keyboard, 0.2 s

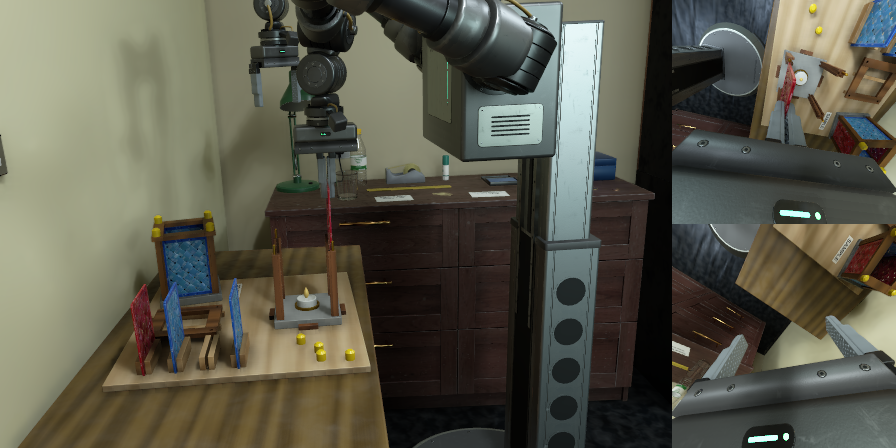R -139 92 1441, 0 100 0, -66 0 -75, 110. L -26 237 1084, 0 100 0, -100 0 -6, 2. Base. Camera 488, -1 27 96, 100 5 0

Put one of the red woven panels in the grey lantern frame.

L> f28 x2
